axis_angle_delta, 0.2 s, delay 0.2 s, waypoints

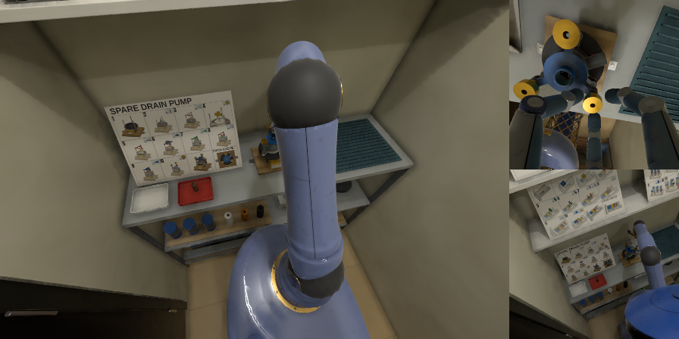R 506 -76 148, 0 -1 -100, -25 -97 1, 32, tips 0 -24 146, 20 13 146, -21 12 146. Base. Head -11 55. Camera 11 138 674, 57 -11 -82, -18 -98 0

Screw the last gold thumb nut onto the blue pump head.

position: 0.0 0.0 -0.1; rotation: 0.00 0.01 1.00 50.8; gripper: 3.3; thumb: 0.0 0.0 0.0; index: 0.0 0.0 0.0; middle: 0.0 0.0 0.0
base: 0.0 0.0 0.0
